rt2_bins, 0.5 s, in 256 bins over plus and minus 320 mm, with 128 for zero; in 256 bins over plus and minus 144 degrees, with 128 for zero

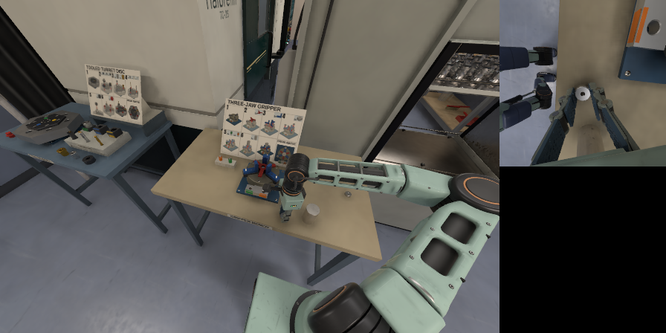R 348 122 26, 0 -1 -100, 93 37 0, 25. Base. Head 17 47. Camera -4 159 660, 66 20 -73, 30 -95 0

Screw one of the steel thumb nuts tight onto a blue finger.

0 131 129 140 128 128 130 255 128 128 128 128 128
